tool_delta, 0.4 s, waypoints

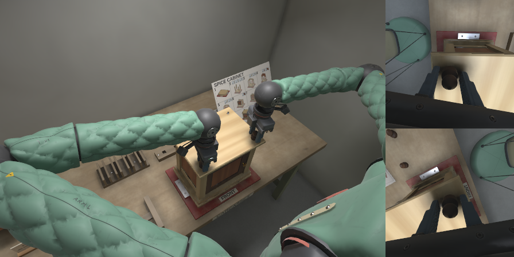R 256 690 593, 0 100 0, 33 -1 -94, 38. L 44 690 460, 0 100 0, -34 0 94, 38. Base. Camera 998, 1 74 67, 100 -1 0

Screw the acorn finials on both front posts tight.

R500500500500500397500 L500500500500500398500 B500500500
